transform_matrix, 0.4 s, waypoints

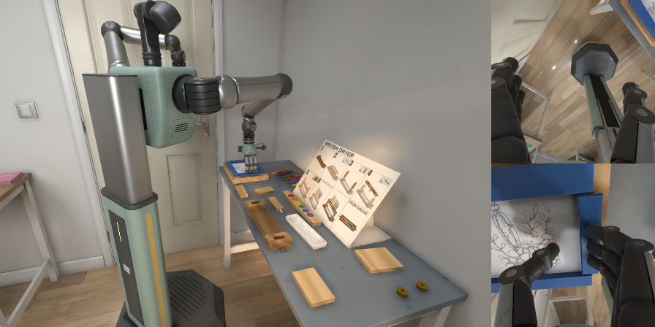R 501 -109 61, -1 -2 -100, -60 -80 2, 34, tips 0 -27 145, 23 25 146, 0 25 145, -23 25 145. L 396 279 394, 0 0 -100, 0 -100 0, 126, tips 0 76 145, 23 -74 147, 0 -74 147, -23 -74 147. Base. Camera -527 -842 575, 75 55 -36, 60 -80 1
right matrix: 0.797 -0.604 -0.012 0.501 -0.604 -0.797 -0.021 -0.109 0.003 0.025 -1.000 0.061; gripper: 0.034; thumb: 0.000 -0.027 0.145; index: 0.023 0.025 0.146; middle: 0.000 0.025 0.145; ring: -0.023 0.025 0.145
left matrix: 1.000 0.000 0.000 0.396 0.000 -1.000 -0.002 0.279 0.000 0.002 -1.000 0.394; gripper: 0.126; thumb: 0.000 0.076 0.145; index: 0.023 -0.074 0.147; middle: 0.000 -0.074 0.147; ring: -0.023 -0.074 0.147
base: 0.000 0.000 0.000

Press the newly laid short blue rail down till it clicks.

right matrix: 0.795 -0.606 0.006 0.511 -0.606 -0.795 0.008 -0.106 0.000 -0.010 -1.000 0.090; gripper: 0.038; index: 0.023 0.028 0.149; middle: 0.000 0.028 0.149; ring: -0.023 0.028 0.149
left matrix: 1.000 0.000 -0.001 0.400 0.000 -1.000 0.000 0.279 -0.001 0.000 -1.000 0.393
